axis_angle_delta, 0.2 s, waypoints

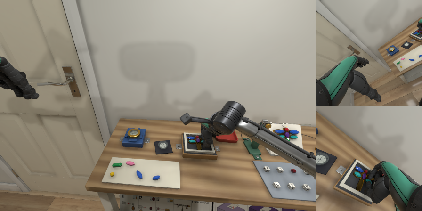R 584 -132 27, 0 0 -100, 100 -4 0, 1, tips 18 34 106, 18 57 108, 7 45 65, -10 42 57, -22 41 52. L 380 300 297, 0 0 -100, -100 0 0, 96, tips 15 12 123, 21 -106 124, 4 -106 125, -13 -107 122, -28 -104 102. Base. Camera 182 7 434, 85 7 -52, 7 -100 -1

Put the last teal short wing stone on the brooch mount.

right position: 0.0 0.0 0.0; gripper: 0.4; thumb: 0.0 -0.3 0.0; index: 0.0 0.3 0.0; middle: 0.0 0.0 0.0; ring: 0.0 -0.1 0.0; little: 0.1 -0.1 0.1
left position: 0.0 0.0 0.0
base: 0.0 0.0 0.0
